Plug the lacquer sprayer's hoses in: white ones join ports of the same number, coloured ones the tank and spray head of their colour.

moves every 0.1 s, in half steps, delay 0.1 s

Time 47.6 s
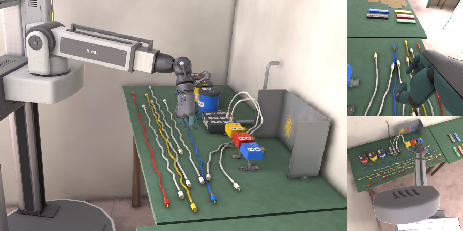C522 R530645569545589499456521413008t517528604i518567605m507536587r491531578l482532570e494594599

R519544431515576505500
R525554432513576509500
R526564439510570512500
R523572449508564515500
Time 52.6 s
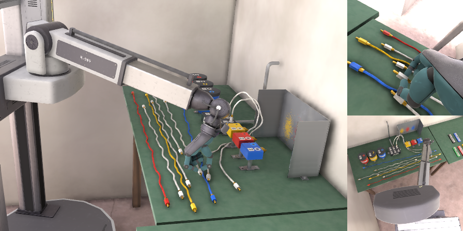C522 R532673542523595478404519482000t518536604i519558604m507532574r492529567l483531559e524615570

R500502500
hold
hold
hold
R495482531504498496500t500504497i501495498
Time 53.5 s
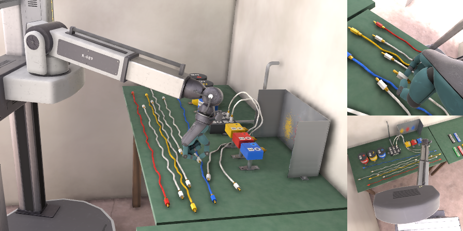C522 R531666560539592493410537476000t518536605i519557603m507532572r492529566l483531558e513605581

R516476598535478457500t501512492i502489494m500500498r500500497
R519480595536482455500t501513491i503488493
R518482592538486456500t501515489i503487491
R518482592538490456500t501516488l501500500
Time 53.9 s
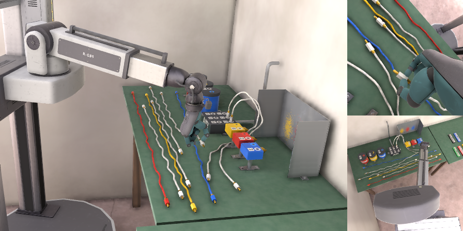C522 R536660582565573521430568479000t519536605i519556603m507532570r492529565l483531557e498600588

R519484595540494455500i503487491l501500500
R520486593541498458500l500500501
R520484593543504459500
R519484595544510462500
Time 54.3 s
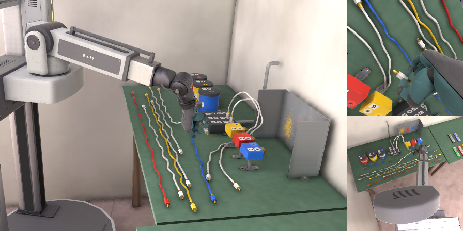C522 R541656603583541538455589502000t519536605i519556603m507532570r492529565l483531557e487604594

R519486595547516465500
R519486595549518473500
R519486590549520478500
R520484593551524483500
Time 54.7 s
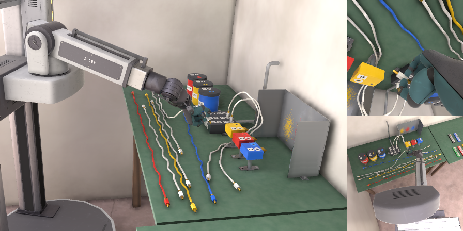C522 R545651624593510534477589538000t519536605i519556603m507532570r492529565l483531557e481612604

R519484590553524489500
R519484590553524493500
R519484590553524497500
R520484593555522503500
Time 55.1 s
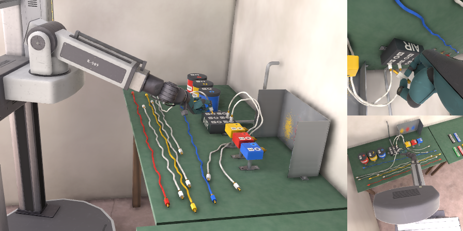C522 R549646643599495516492569572000t519536605i519556603m507532570r492529565l483531557e479618619

R522482594555520506500
R525482593554520509500
R529482593555518512500
R543490589554518514500
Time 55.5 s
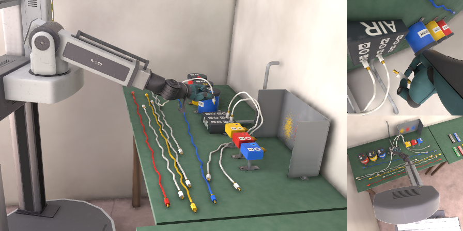C522 R554642663600498499501535594000t519536605i519556603m507532570r492529565l483531557e481620636

R554504579550518516500
R559528552545518518500
R558548523536516518500
R547556504522512513500
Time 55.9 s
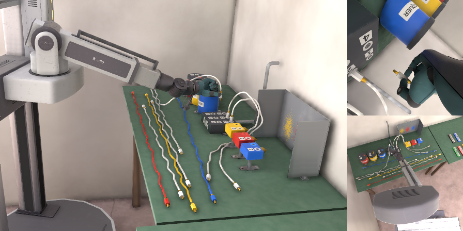C522 R566648674598514487513504599000t519536605i519556603m507532570r492529565l483531557e491626648

R533548497510506507500
R516526495
Rt500514489i502489493l501500500
R501502498t500509492i502493496r500500498
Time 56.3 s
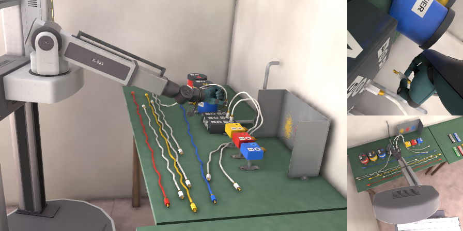C522 R570654674597517485515500599000t519536605i520556603m507532570r492529565l483531557e496632649

Rt499507494i500495498
R501500498
hold
Ri501494497
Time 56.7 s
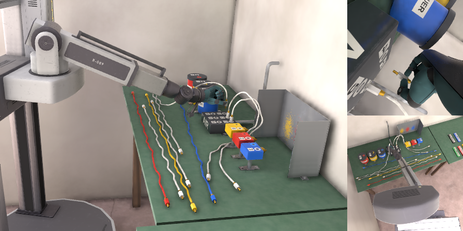C522 R570655674597517485515500599000t518536605i519557604m507532570r493528564l483531556e496632649

hold
hold
hold
hold
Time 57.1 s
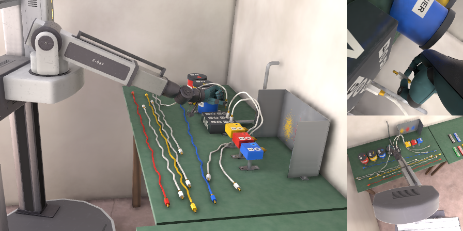C522 R570655674597517485515500599000t518536605i519557604m507532570r493528564l483531556e496632649

R499514497
R500526496
R502524496
R501518498
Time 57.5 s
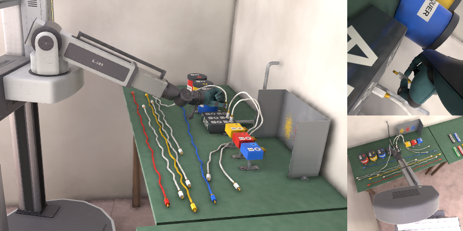C522 R570659674597517485515500599000t518536605i519557604m507532570r493528564l483531556e496635649

R500514500
R501510498
R501508498
R501506498
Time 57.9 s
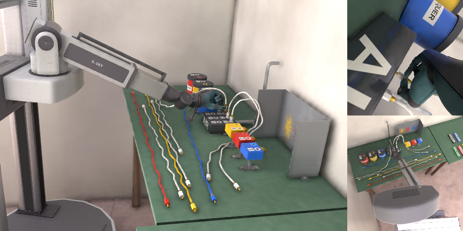C522 R570661674597517485515500599000t518536605i519557604m507532570r493528564l483531556e496637649

R500506500
R500506500
hold
Rt502508493i502492496
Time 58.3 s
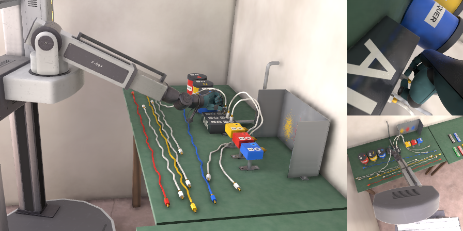C522 R570662674597517485515500599000t517537605i519558604m507532570r493528564l483531556e496638649

Rt502510492i502491495
R501502498t502512491i502489493
Rt502513490i502488492
Rt502515488i501487491
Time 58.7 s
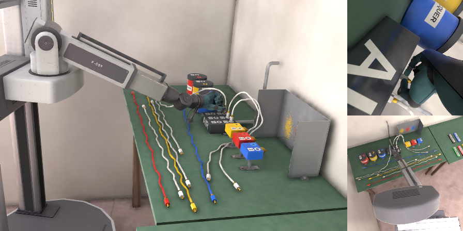C522 R570662674597517485515500599000t517536605i520557604m507532570r493528564l483531556e496638649

Ri501486491
hold
Ri502486491
Rt503520483i503482486m500500501r499501499l500500501
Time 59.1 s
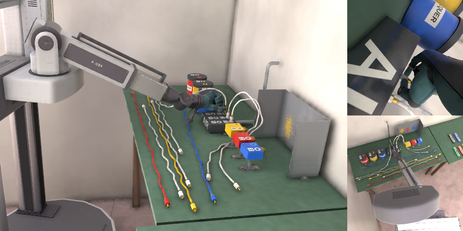C522 R570662674597517485515500599000t517537605i520557604m507532570r493528564l483531556e496638649

R501504498t505528473i506475476
R503508499t506530471i507474474
R504512496t506531469i507473473
R505516494m500500499
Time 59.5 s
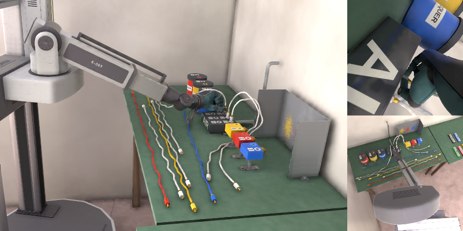C522 R570663674597517485515500599000t518537605i519557603m507532571r492529564l483531557e496639649

R505518494
R504520493
R505524494
R505526494t506530472i508472471
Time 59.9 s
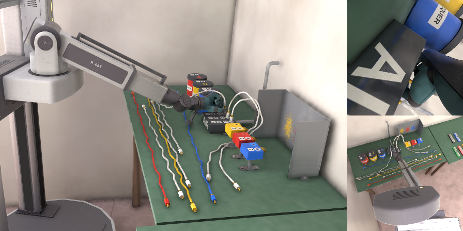C522 R570665674597517486515500599000t515538604i519558603m507532570r492529564l483531557e497641648

hold
hold
hold
hold
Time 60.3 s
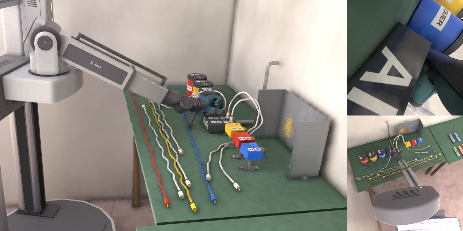C522 R570666674597517485515500599000t515539604i519559603m507532570r492529564l483531557e497642648

hold
hold
R504506497
R503500499t507526477i507472475r500500498l501500500
R503490499t506523481i506475480m500500499r500499497l501500499
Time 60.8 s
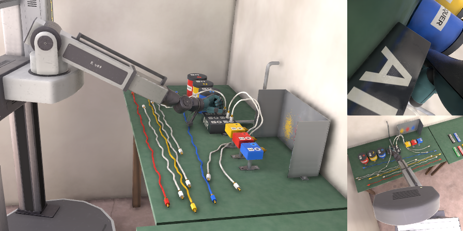C522 R570665674597518485515500599000t515539604i519559603m507532570r492529564l483531557e496641649

R504482497500500500500t505519485i505478484m500499498l501500498
R505476498t503515488i504482488r500499497l500500498
R508472497t501511491i503486492m500499498
R508476497t499507494i502491495
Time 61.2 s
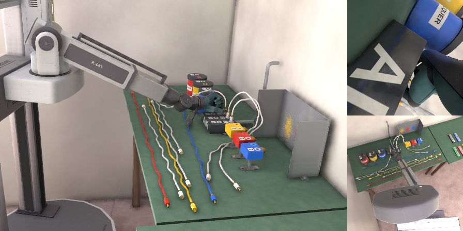C522 R570664674597518485515501599000t521537605i519557603m507532568r492528562l483531554e496638649

R506484496t497506496i501493497m500500501l501500501
Rm500501502r500501500
Rt499504498i499496498r499501501l501500503
Rt499503498i500497499m500501503r499501502l501500504
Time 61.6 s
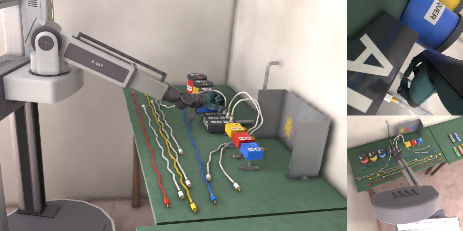C522 R571661674597518485515500599000t519538604i520555602m507532569r492528562l483531554e497637649

Rm500501504r499501502l501500504
Rm500501504r500501502l501500504
Ri501496499m500501505r500501503l501500505
Rm500501506r500501504l500501506
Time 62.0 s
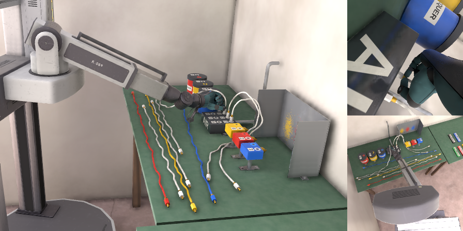C522 R571661674597518485515500599000t519538604i520555602m507533573r492529566l483531558e497637649

Rm500501506r499500504l500501506
R505504494t499504498m500501505r499500503l500501505
R507508495i500496498m500501504r500500502
R508512493r500500501l501500503
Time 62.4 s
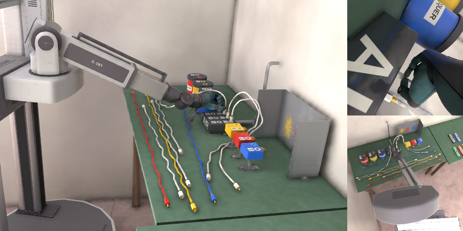C522 R570662674597518485515500599000t518538604i520555603m507534580r492530572l482531564e497638649

R509514491r500500501
hold
hold
R505506494t502503499i501496499m500500501l500501501
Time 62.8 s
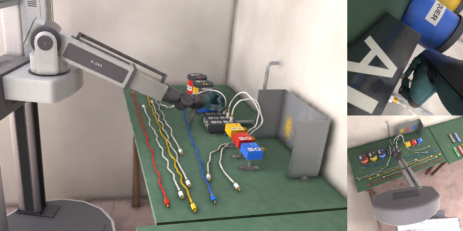C522 R571662674597518486515500599000t517539603i519555602m507534581r492530574l483531566e497638649

R504502497t501499501i500500501m499501502r500500501l500501502
R504500497t500494501i499507502m499501503r500501503
R499500497t500490502i498511503m500501503l500501504
R473496500t500490502i498511503m500501503r500501502l500501502
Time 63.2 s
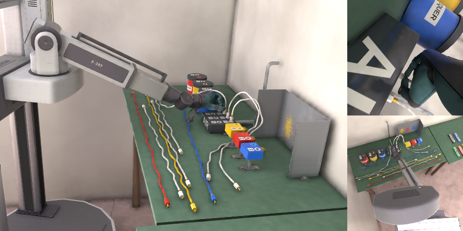C522 R570662674597518485515500599000t517535604i519559603m506535584r492531576l482532568e497638649

R441488506t501495500i499507501m500501503l500501502
R419470510i500502500l500500502
R414452510
R434426502496496494500l500500501
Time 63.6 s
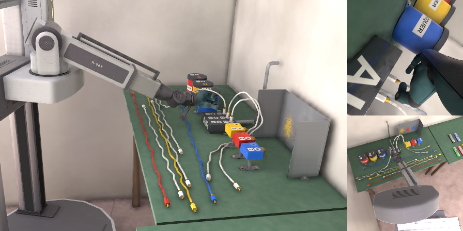C522 R557657676597518485515500599009t518528605i518568605m506536587r492531578l482532570e481632650

R457408487489488486500
R472432445474480480500
R477470403460472478500
R476496383452464480500
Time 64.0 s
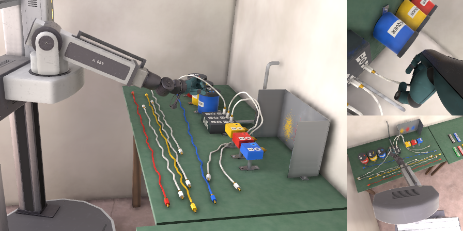C522 R548642669600505494505513599008t518528604i518567605m506536587r492531578l482532570e474621637

R474508379447460489500
R468510381443458498500
R467504387438460507500
R466500398437462513500
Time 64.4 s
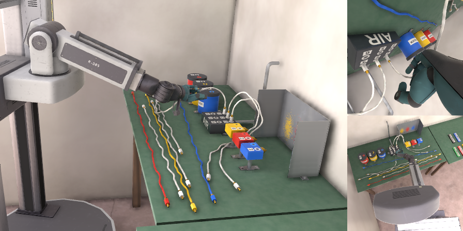C522 R539642643596504527475556579008t518528604i518567605m506536587r492531578l482532570e475613612

R466498407438464520500
R464498417439468528500
R460500424437472531500
R458504432440476535500
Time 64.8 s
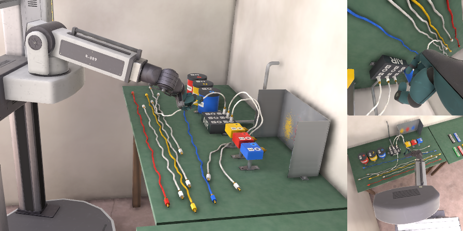C522 R531643627585532541451575544008t518528604i518567605m506536587r492531578l482532570e478597602

R458510436440478539500
R466522443443482543500
R473532446443484547500
R482544451443488550500
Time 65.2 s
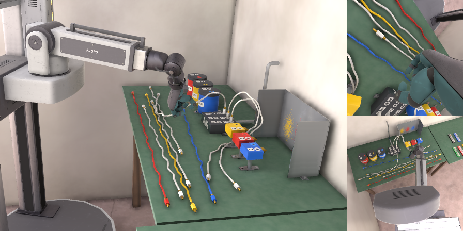C522 R521648613564570531426567502008t518528604i518567605m506536587r492531578l482532570e486591606

R489552456443490550500
R497562462445490551500
R504568470452490547500
R508564479464494536500
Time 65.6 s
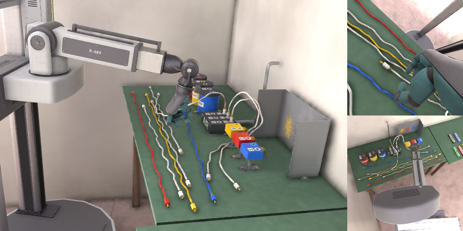C522 R517660602532595501409531474008t518528604i518567605m506536587r492531578l482532570e503603616

R508554488478496522500
R507532495490498511500
hold
hold
